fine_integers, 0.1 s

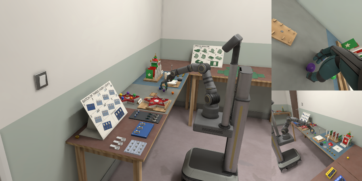R 531 -228 812, 0 0 -100, 92 -39 0, 37, tips 13 14 105, 21 64 106, 5 64 105. Base. Camera 26 1868 1640, 34 -87 -37, -93 -36 -1
53103,-22829,81192,26208,17276,17,3733,1276,1432,10459,2054,6436,10554,529,6414,10535,0,0,0

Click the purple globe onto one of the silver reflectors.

53091,-22820,80513,26225,17247,49,3743,1294,1389,10458,2059,6444,10552,532,6427,10560,1,8,1
